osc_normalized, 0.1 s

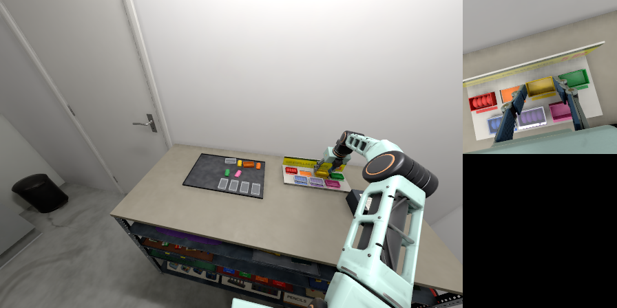R 751 -248 59, 35 0 -94, -1 -100 0, 66. Base. Camera 6 151 665, 79 15 -60, 18 -98 0

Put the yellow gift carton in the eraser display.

[-0.003, 0.002, -0.010, 0.000, 0.000, 0.000, 0.05, 0.000, 0.000, 0.000]
